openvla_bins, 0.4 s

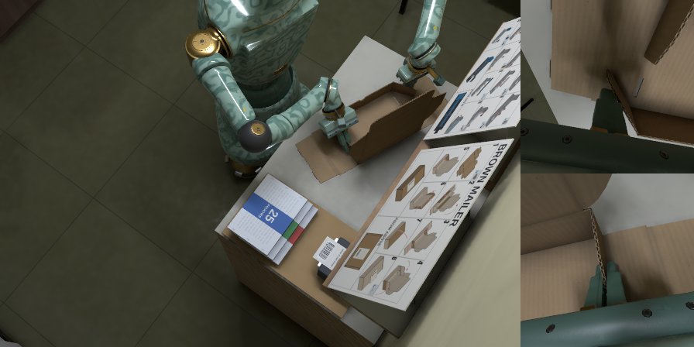R 278 -83 1845, 37 79 48, -86 49 -14, 3. L 487 -288 1883, 5 35 94, -87 48 -13, 0. Base. Camera 1725, -5 -36 -93

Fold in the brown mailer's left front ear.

128 128 128 128 128 128 1 83 162 117 128 128 128 0 128 128 128
